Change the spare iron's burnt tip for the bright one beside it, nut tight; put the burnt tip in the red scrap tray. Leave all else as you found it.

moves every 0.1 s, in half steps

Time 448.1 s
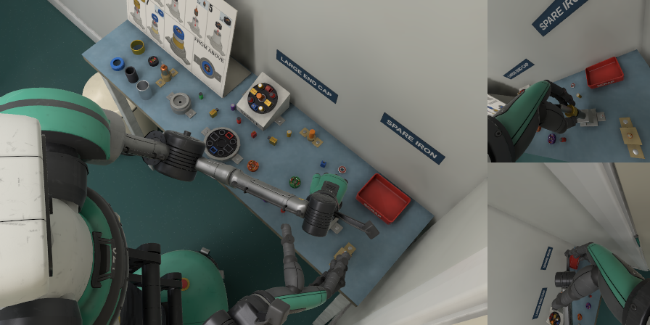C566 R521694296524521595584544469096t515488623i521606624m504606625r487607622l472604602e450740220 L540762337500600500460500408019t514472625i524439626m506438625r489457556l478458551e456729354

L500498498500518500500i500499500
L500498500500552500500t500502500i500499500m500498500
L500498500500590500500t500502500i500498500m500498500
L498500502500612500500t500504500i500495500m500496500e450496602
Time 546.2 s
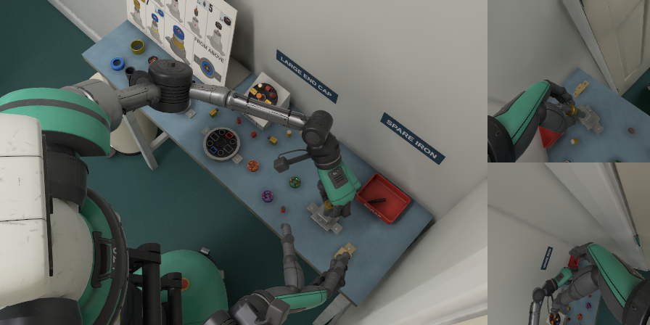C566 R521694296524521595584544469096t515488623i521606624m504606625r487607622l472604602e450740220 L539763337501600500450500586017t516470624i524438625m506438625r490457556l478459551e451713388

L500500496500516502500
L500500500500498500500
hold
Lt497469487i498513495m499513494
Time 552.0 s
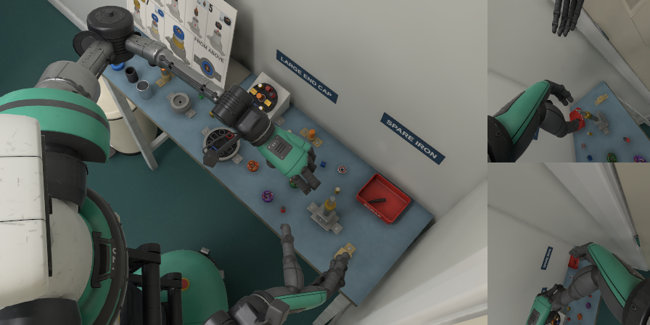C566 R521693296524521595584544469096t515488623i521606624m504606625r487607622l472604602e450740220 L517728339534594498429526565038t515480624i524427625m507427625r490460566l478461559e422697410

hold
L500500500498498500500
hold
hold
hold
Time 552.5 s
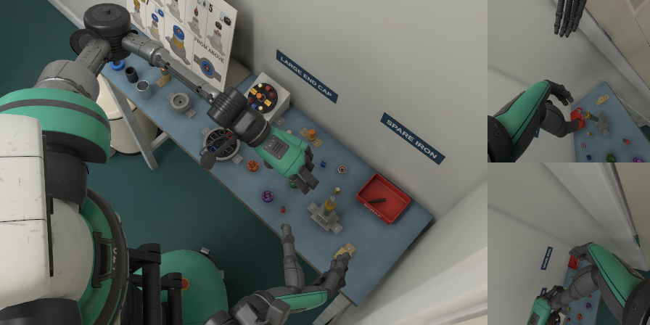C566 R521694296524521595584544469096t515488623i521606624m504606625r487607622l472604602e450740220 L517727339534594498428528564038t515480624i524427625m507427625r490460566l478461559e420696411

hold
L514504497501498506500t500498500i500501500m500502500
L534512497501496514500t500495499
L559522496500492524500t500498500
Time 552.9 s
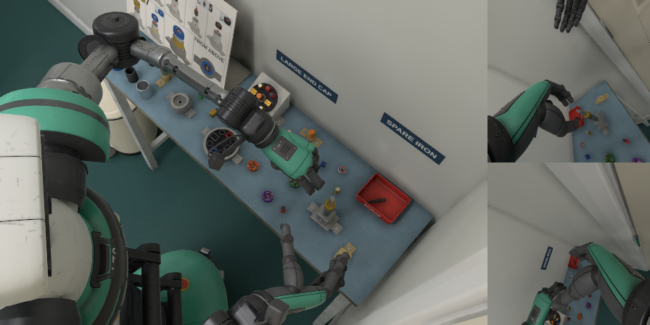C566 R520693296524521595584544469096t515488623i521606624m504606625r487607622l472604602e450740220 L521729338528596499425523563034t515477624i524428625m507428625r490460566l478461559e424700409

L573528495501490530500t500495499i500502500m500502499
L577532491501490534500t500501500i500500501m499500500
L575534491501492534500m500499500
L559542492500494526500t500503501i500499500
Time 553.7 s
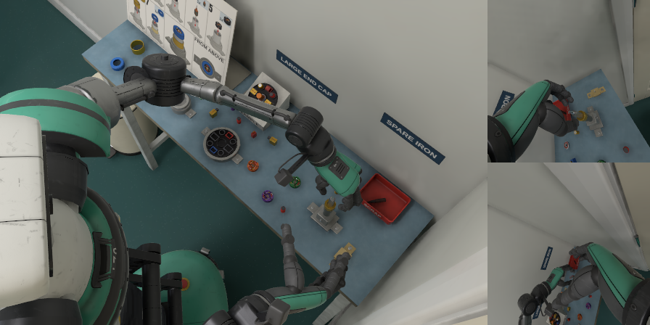C566 R521694296524521595584544469096t515488623i521606624m504606625r487607622l472604602e450740220 L539750336500600500418500557036t515479624i524428625m506428625r490460566l478461559e448712391

L500568502
L500552500
L500538498
L500528500
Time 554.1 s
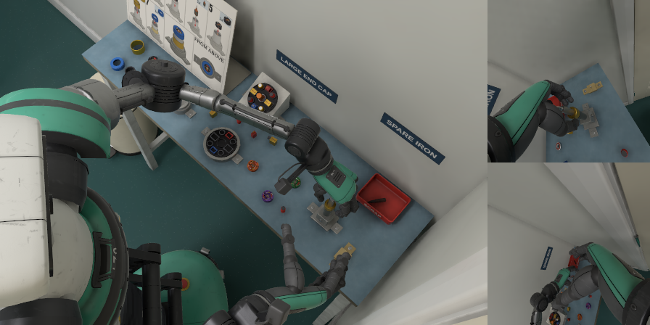C566 R521694296524521595584544469096t515488623i521606624m504606625r487607622l472604602e450740220 L539760337499600500417499556036t515479624i524428625m506428625r490460566l478461559e446715390

L498520500
L498510500
hold
hold
Lt500496500i500503500m500503500
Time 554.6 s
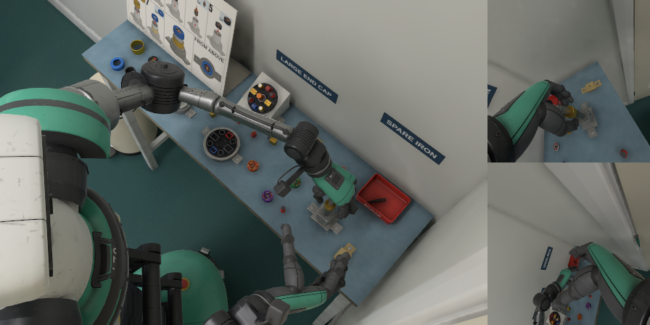C566 R521694296524521595584544469096t515488623i521606624m504606625r487607622l472604602e450740220 L539762337500600500417500556036t515478624i524428625m506428625r490460566l478461559e446716389

Lt500494500i500505500m500505500
hold
Lt500495500i500505500m500505500
Lt500495500i500505500m500505500
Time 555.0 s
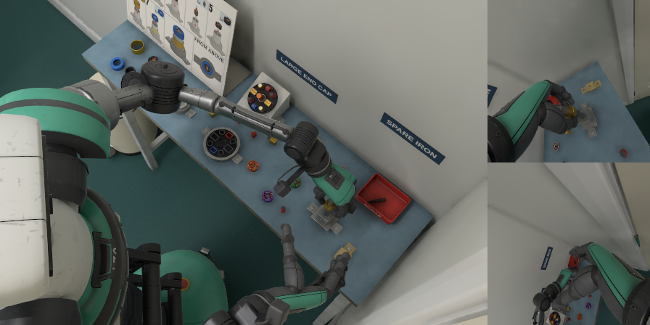C566 R521694296524521595584544469096t515488623i521606624m504606625r487607622l472604602e450740220 L539762337500600500417500556024t515473625i524434625m506434625r490460566l478461559e446716389

Lt500501500i500505500m500505500
Lt500501500i500505500m500505500
L502500500i500505500m500500499
Li500505500m500499500
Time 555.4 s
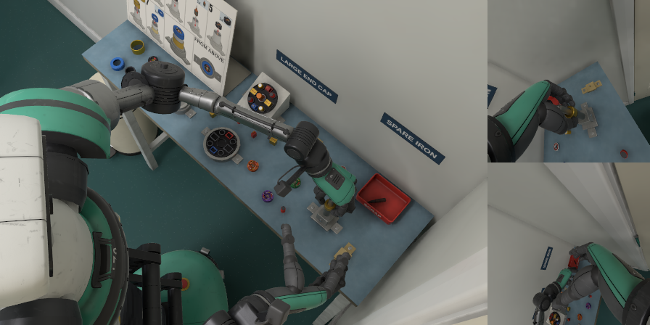C566 R521694296524521595584544469096t515488623i521606624m504606625r487607622l472604602e450740220 L539762337500600500417500556021t515474625i524440626m507436625r490460566l478461559e446716389

Li500506500
Lt500488497i499504498m500505498r500500499
Lt501482495i498506497m499509497r500500497l501500497
Lt501482495i498506497
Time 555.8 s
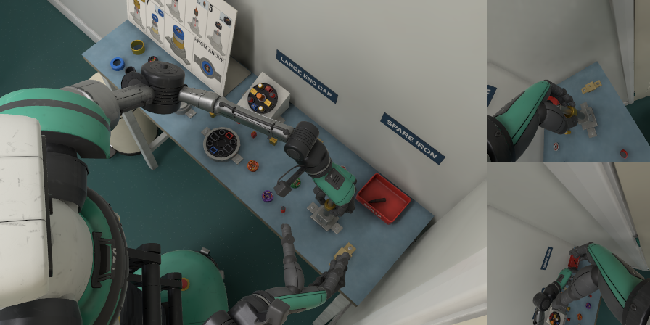C566 R521694296524521595584544469096t515488623i521606624m504606625r487607622l472604602e450740220 L539762336500600500417500556018t516472624i524441625m506437625r490460565l478461559e446716389

Lt501481494i498508497m499508497r500500497
Lt501478493i498510496m500510496r500500497l501499498
Lt501475491i498512495m500511495l501499498
Lt502473490i498513495m500513495r500500497l500499498
L500500502500502500500t502469487i498515494m499515493r500500497l500500498
L500498502500512498500l500500498
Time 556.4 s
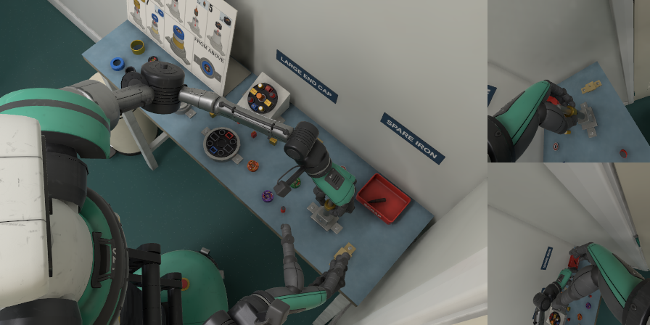C566 R521694296524521595584544469096t515488623i521606624m504606625r487607622l472604602e450740220 L539762336500600500417500557016t516470624i524442625m506438625r491460559l479460554e446716389

L502498502500522500500r499499498l500499498
L502498500500528500500t501473490i497513495m500514494
L502498500500528500500t500470488i496514494m500515493r500499498l500499499
L500500500500528500500r500499499l500499499
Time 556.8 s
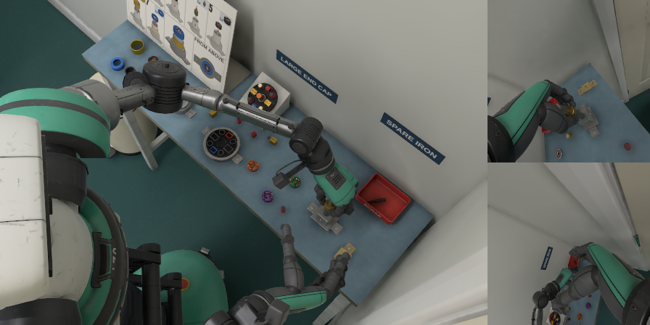C566 R521694296524521595584544469096t515488623i521606624m504606625r487607622l472604602e450740220 L539762337500600500428500569015t519470624i525442625m506438625r490459557l479459552e447715389

L500500500500528500500t498470488i496515494m500514494
L500498500500522500500t497471488r500498499
L500498500500516500500
L500500500500512500500t494471488
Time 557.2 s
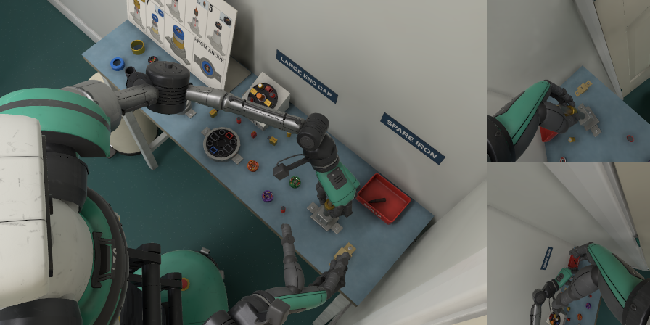C566 R521694296524521595584544469096t515488623i521606624m504606625r487607622l472604602e450740220 L539762337500600500439500579015t521470624i524441625m506439625r490457556l478458551e449715388

L500500500500510500500
L500498500500498500500
Lt492471488
hold
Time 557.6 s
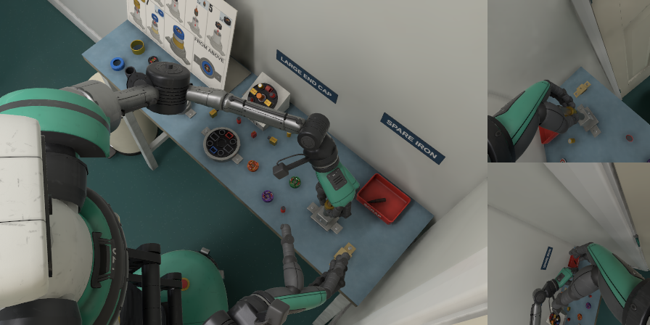C566 R521693296524521595584544469096t515488623i521606624m504606625r487607622l472604602e450740220 L539762336500600500440500580014t519470624i523443625m506438625r490457556l478458551e449715388

Li498512495
hold
L502500500
Lt493471488m499515493
hold
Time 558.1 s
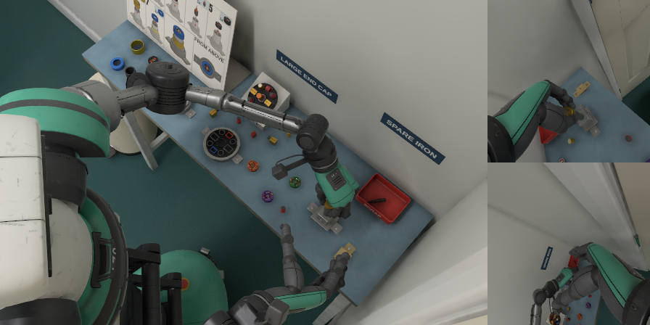C566 R520693296524521595584544469096t515488623i521606624m504606625r487607622l472604602e450740220 L538762336500600500440500580013t517469624i523445624m505438625r490457556l478458551e449715388

Li498509496
L504500502t496478492i499507497m500512495
Lt498492498i500502499m500504498
Lt500501500i500499500m501500500
Lt500501500i500498500m500499500
Lt500501500m500498500
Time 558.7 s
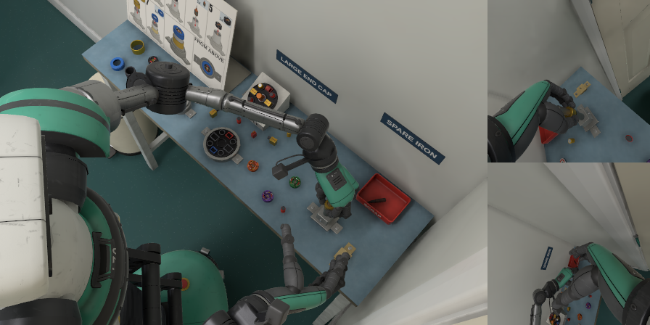C566 R521693296524521595584544469096t515488623i521606624m504606625r487607622l472604602e450740220 L539762336500600500440500580017t518472624i524443624m506436625r490457556l478458551e449715388

Lt499501500i500498500m500498500
Lt499504500i500492501m500494500r500501501l500501501
Lt497510500i501484501m500491500r500503503l500500503
Li500485501r500502506l500501504
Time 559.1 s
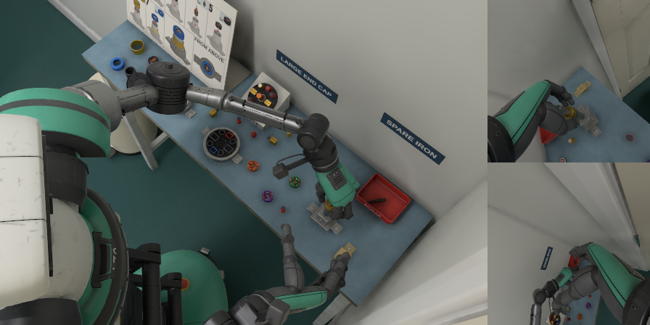C566 R521694296524521595584544469096t515488623i521606624m504606625r487607622l472604602e450740220 L539763336500600500440500580033t517478625i524431625m506429625r490459558l478459553e449715388

Lt498504500i500492500m501496500
Lr500500503l501502505
Lr500500502l501502503
L500496500t500499500r500500502l501501503
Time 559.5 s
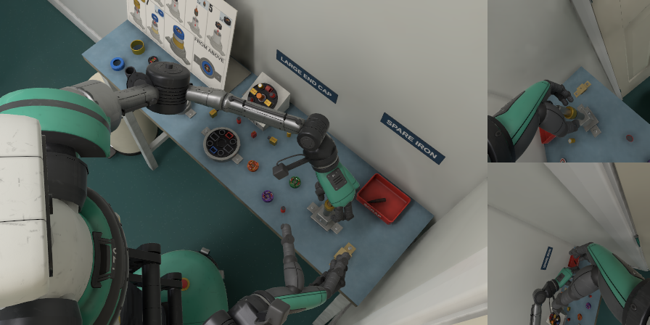C566 R521694296524521595584544469096t515488623i521606624m504606625r487607622l472604602e450740220 L539762336500600500440500580039t515481624i524427625m507427625r490460563l479461558e449715388

L500480502500494500500r500500502l500500502
L502456502500488500500r500500502
L502426502500480500500r500500502l500500501
L500406500500474500500
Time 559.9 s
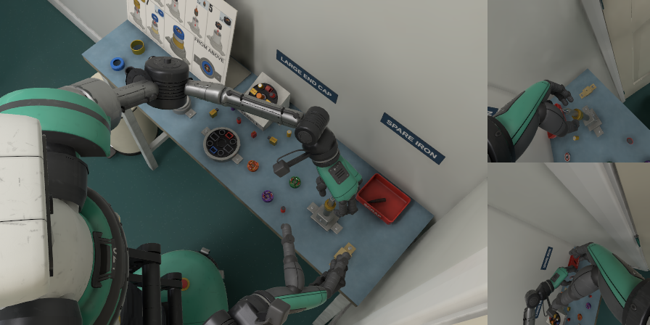C566 R521694296524521595584544469096t515488623i521606624m504606625r487607622l472604602e450740220 L539752337500600500432500573038t515480624i524427625m507427625r490460565l479461560e449713390

L492402501500472498500
L484416500500472496500
L476438504497470492500
L466460503493468485500
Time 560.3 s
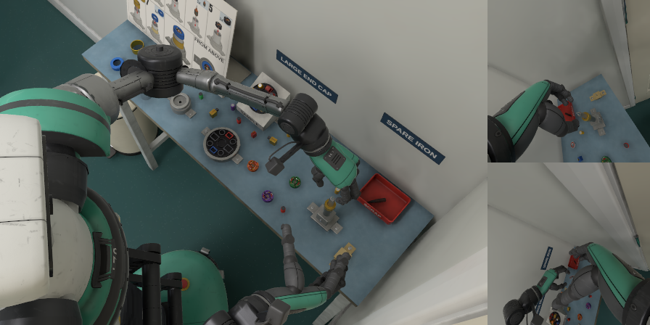C566 R521694296524521595584544469096t515488623i521606624m504606625r487607622l472604602e450740220 L536737337505600499418504558038t515480624i524427625m507427625r490460566l479461560e447709395

L456472502492468481500
L450476501494468479500
L447478503494466479500
L448480501492466479500
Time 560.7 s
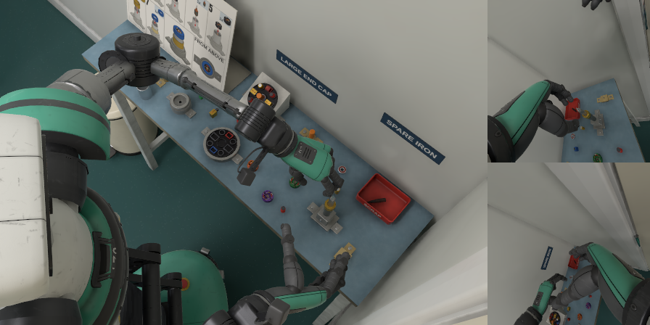C566 R521694296524521595584544469096t515488623i521606624m504606625r487607622l472604602e450740220 L526732337520598498409519537038t515480624i524427625m507427625r490460566l479461560e434708402

L448480501492466479500
L452480501494468481500
L460484500495474485500
L472488499495480487500
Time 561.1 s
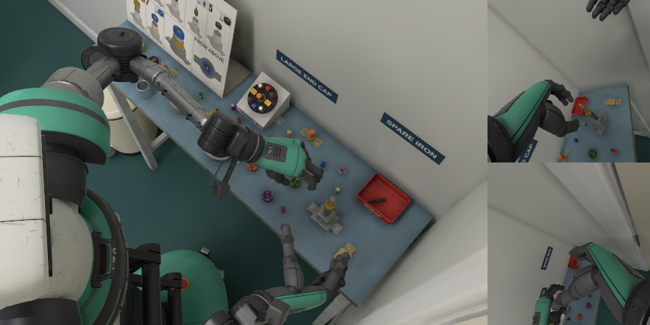C566 R521693296524521595584544469096t515488623i521606624m504606625r487607622l472604602e450740220 L518728337533595498407532517038t515480624i524427625m507427625r490460566l479461560e424707405

L484494500
hold
hold
hold
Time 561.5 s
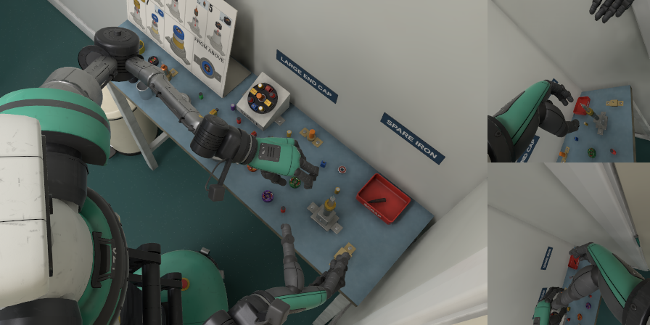C566 R521694296524521595584544469096t515488623i521606624m504606625r487607622l472604602e450740220 L516727338535594499407534514038t515480624i524427625m507427625r490460566l479461560e422707406

hold
hold
hold
hold
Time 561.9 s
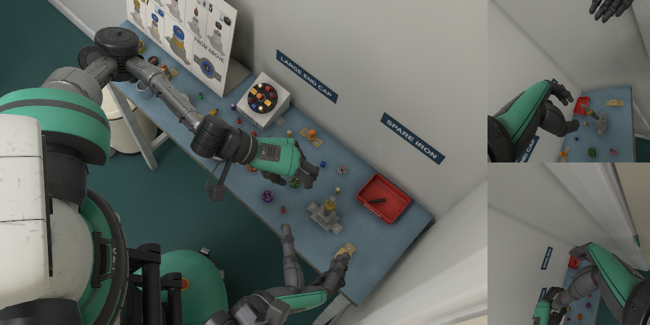C566 R521694296524521595584544469096t515488623i521606624m504606625r487607622l472604602e450740220 L516728338534594499407534514038t515480624i524427625m507427625r490460566l479461560e422707405

hold
hold
hold
hold
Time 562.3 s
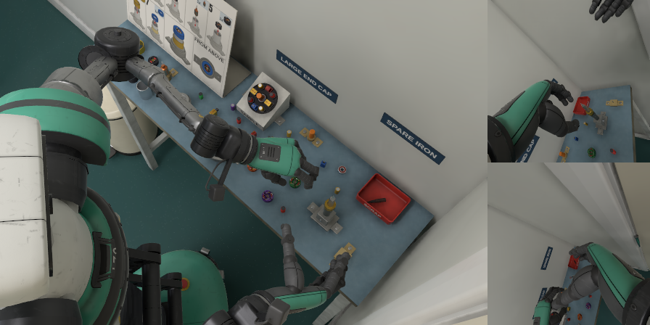C566 R521694296524521595584544469096t515488623i521606624m504606625r487607622l472604602e450740220 L516728338534594499407534514038t515480624i524427625m507427625r490460566l479461560e422707405

done
